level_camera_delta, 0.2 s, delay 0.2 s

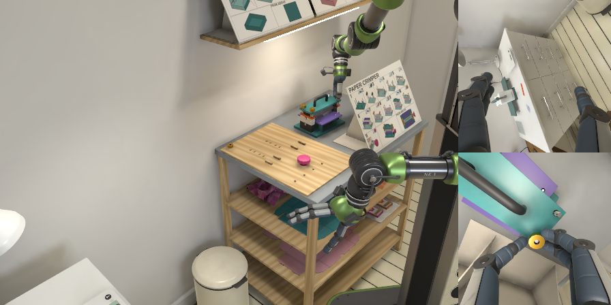R 448 861 1842, 0 100 5, 14 -5 99, 22, tips 0 -20 144, 12 19 145, -12 19 146. L 170 797 870, -76 64 -1, 64 76 1, 126, tips 0 75 145, 12 -74 147, -12 -74 147. Base. Camera 996, -3 52 85, 100 6 0

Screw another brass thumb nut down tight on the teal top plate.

R502500501500401498499t500500500i500499500m500499500 L500500500i500500500m500500500 B500500500
